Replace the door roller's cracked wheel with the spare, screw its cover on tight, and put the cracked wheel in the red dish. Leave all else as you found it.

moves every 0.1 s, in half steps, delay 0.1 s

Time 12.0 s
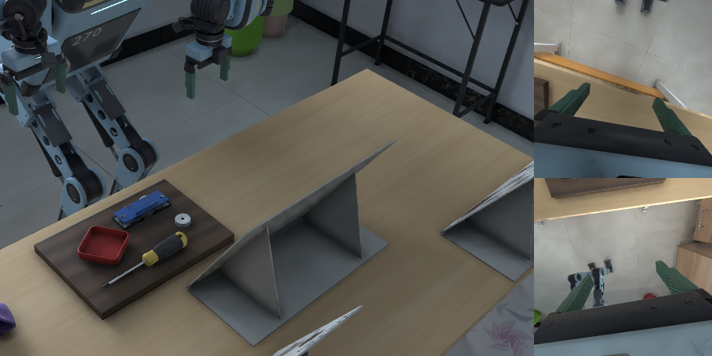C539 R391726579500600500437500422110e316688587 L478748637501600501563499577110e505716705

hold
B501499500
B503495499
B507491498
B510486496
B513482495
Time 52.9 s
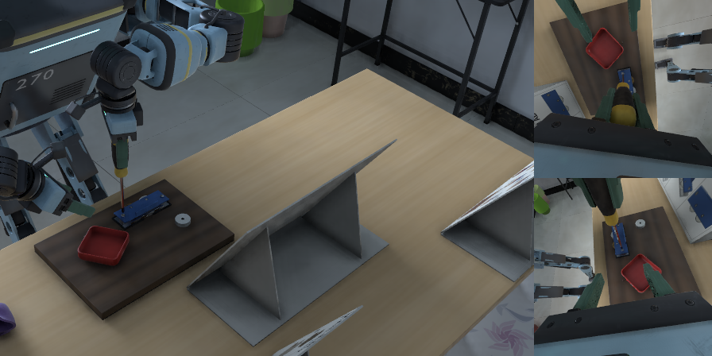C539 R421746525550571550571500429070e317708498 L439734542500600500477500597029e484693603

L500500502498610500500
L502500502500612500500
L502500500500612498500
L500500500500612498500
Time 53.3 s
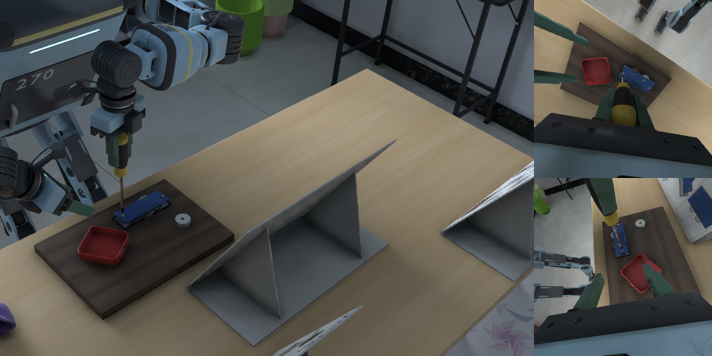C539 R421746525550571550571500429070e317708498 L439734543499600499558501581029e484694604

L500500500500604500500
L500500500500564500500
hold
L500498500500504500500
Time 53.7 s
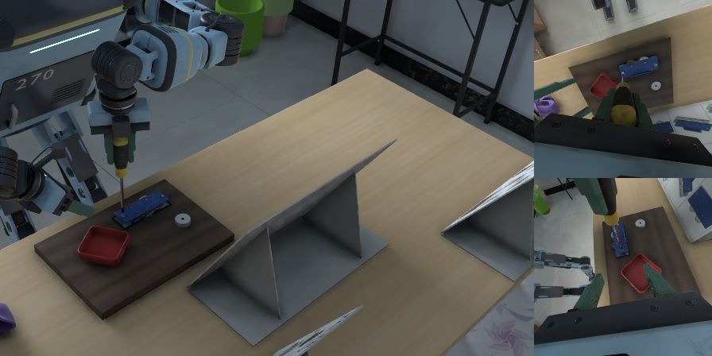C539 R421746525550571550571500429070e317708498 L439734542499600500597500525029e484695603

hold
hold
L500500500
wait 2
L500510500
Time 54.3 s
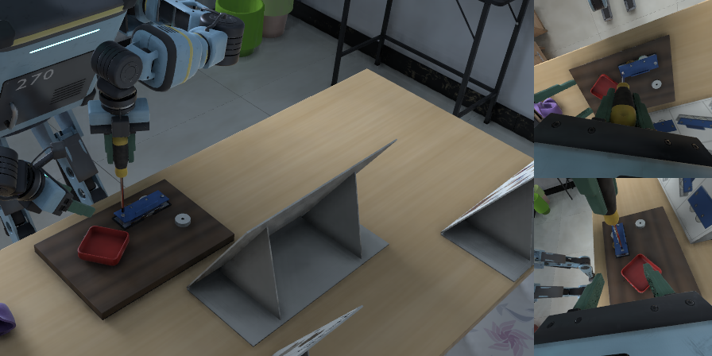C539 R421746525550571550571500429070e317708498 L439734542499600500597500523029e484695603

L500518500498492500500
L500514500500452500500e504482504
L500504500500410500500e502468504
L498504500500390500500
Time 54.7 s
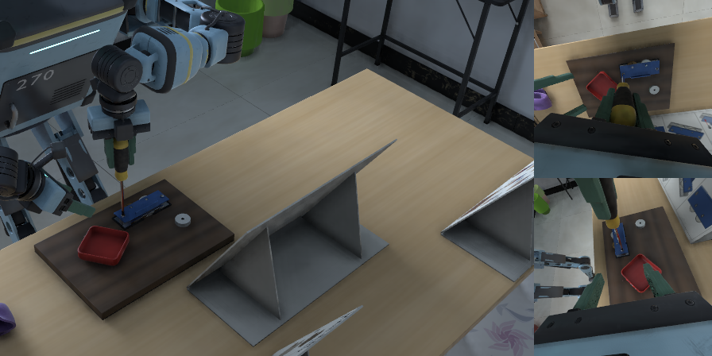C539 R421746525550571550571500429070e317708498 L439736542499600500588501547029e484694604

L500504498502386500500
L500504498502386502500
L500504500500386502500
L500504500500386500500
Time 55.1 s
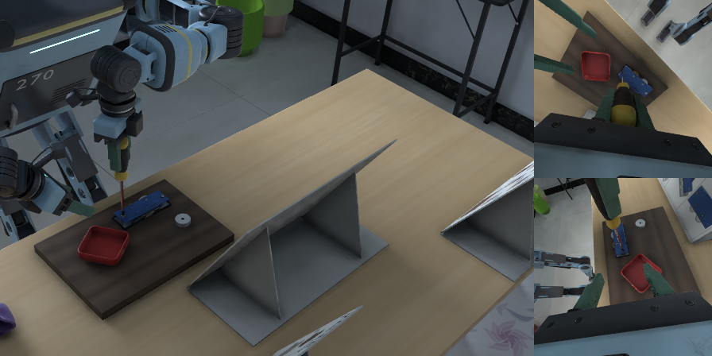C539 R421746525550571550571500429070e317708498 L439736542500600500521500598029e484691604

L500504500500386500500
L500504498500386502500e500486502
L500504498500386502500
L500504498500386502500
